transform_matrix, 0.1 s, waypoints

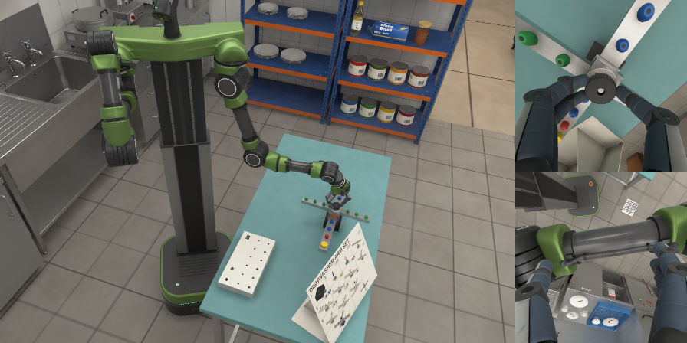R 253 -201 1658, 0 0 -100, 100 0 0, 126, tips 0 -75 146, 12 74 147, -12 74 147. L 296 699 997, -1 0 -100, 3 100 0, 34, tips 0 27 145, 12 -24 146, -12 -24 146. Base. Camera 1565 56 2451, -72 14 -68, 16 99 3
right matrix: 0.000 1.000 -0.002 0.253 1.000 0.000 -0.002 -0.201 -0.002 -0.002 -1.000 1.658; gripper: 0.126; thumb: 0.000 -0.075 0.146; index: 0.012 0.074 0.147; middle: -0.012 0.074 0.147
left matrix: -1.000 0.030 -0.009 0.296 0.030 1.000 -0.001 0.699 0.009 -0.001 -1.000 0.997; gripper: 0.034; thumb: 0.000 0.027 0.145; index: 0.012 -0.024 0.146; middle: -0.012 -0.024 0.146
base: 0.000 0.000 0.000

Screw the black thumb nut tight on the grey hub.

right matrix: 0.000 1.000 -0.001 0.253 1.000 0.000 0.000 -0.201 0.000 -0.001 -1.000 1.658
left matrix: -0.998 -0.066 0.000 0.296 -0.066 0.998 0.004 0.698 -0.001 0.004 -1.000 0.998; gripper: 0.040; thumb: 0.000 0.030 0.145; index: 0.012 -0.028 0.146; middle: -0.012 -0.028 0.146
base: 0.000 0.000 0.001
